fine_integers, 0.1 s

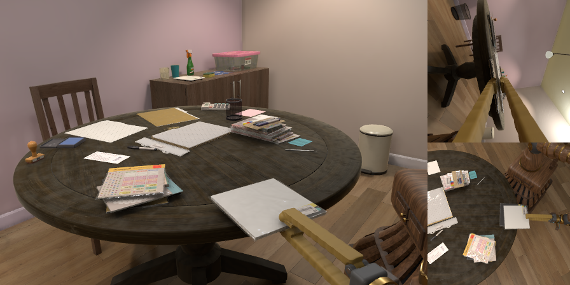R 501 273 733, 56 -83 -1, 0 -1 100, 7. Camera 527 894 1131, 20 -92 -33, -98 -20 -3
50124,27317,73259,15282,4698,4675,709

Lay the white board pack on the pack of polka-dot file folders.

51120,25866,76937,15315,4732,4642,0
